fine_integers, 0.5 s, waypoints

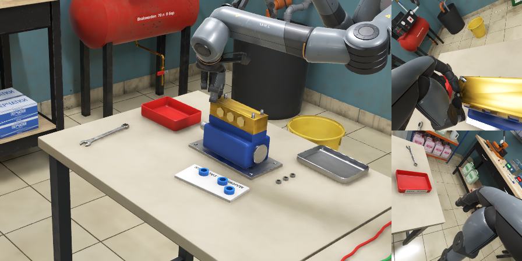R 481 -175 262, 0 0 -100, 100 0 0, 96, tips 17 -13 122, 29 106 123, 6 107 125, -18 107 121. L 592 184 141, 0 0 -100, 7 100 0, 2, tips 17 -32 108, 25 -58 109, 6 -43 75, -13 -40 66. Base. Camera 633 1745 787, 0 -90 -43, -100 -3 5
48089,-17517,26236,-22215,-22206,10,9600,1686,-1269,12194,2906,10595,12350,560,10699,12462,-1797,10678,12109,59241,18397,14141,-1174,-31364,15,210,1735,-3235,10770,2499,-5846,10852,560,-4344,7499,-1309,-4002,6628,0,0,0

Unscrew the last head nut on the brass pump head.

48002,-17524,26270,-22214,-22210,4,9600,1682,-1267,12194,2905,10594,12350,560,10697,12462,-1797,10677,12109,59128,18693,14098,10164,-29607,-93,0,2034,-4755,9981,2390,-4320,10086,560,-4347,6975,-1315,-4007,6103,0,9,5
